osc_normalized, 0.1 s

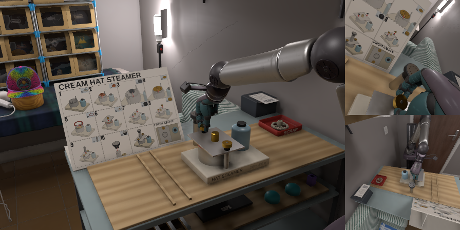R 608 115 127, 0 1 -100, 94 -33 0, 20, tips 13 28 124, 24 63 126, 6 65 126, -10 43 56, -22 42 51. Base. Camera -161 690 586, 79 -47 -40, -52 -86 -2

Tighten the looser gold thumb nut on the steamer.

[-0.002, -0.003, 0.001, -0.002, -0.002, -0.152, 0.89, 0.000, 0.000, 0.000, 0.000, 0.000, 0.000, 0.000, 0.000, 0.000, 0.000, 0.000, 0.000, 0.000, 0.000, 0.000, 0.000, 0.000, 0.000]
